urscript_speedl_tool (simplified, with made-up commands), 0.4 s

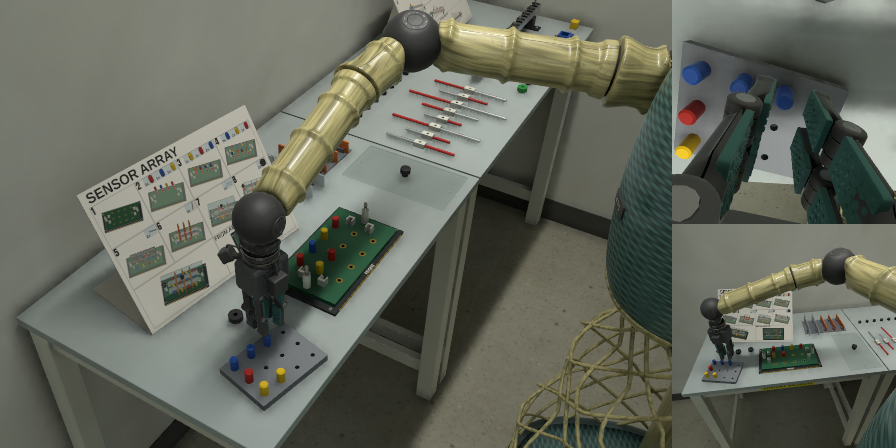R -116 972 903, 0 100 -1, 69 1 72, 24. Camera 1058, 1 64 77, 100 -1 0

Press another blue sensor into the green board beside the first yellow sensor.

speedl(in_tool([0.000, 0.002, 0.083, 0.00, 0.00, 0.00]), a=5)
rq_move(200)
